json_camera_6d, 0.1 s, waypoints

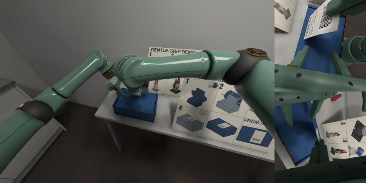R 14 -27 473, 14 14 98, 20 -97 11, 0. L -53 3 533, 54 66 51, -23 71 -67, 59. Base. Head 0 45. Camera 509, 0 -71 -70
{"right": {"position": [0.014, -0.027, 0.473], "rotation": [-0.970, -0.177, 0.168, 0.196, -0.975, 0.107], "gripper": 0.000}, "left": {"position": [-0.053, 0.003, 0.533], "rotation": [0.809, -0.246, -0.535, -0.229, 0.706, -0.670], "gripper": 0.059}, "base": [0.000, 0.000, 0.000], "head": [0.001, 0.782]}

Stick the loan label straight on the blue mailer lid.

{"right": {"position": [0.015, -0.012, 0.483], "rotation": [-0.968, -0.183, 0.169, 0.203, -0.973, 0.108], "gripper": 0.000}, "left": {"position": [-0.053, 0.017, 0.550], "rotation": [0.809, -0.246, -0.534, -0.228, 0.706, -0.671], "gripper": 0.059}, "base": [0.000, 0.000, 0.000], "head": [-0.005, 0.782]}
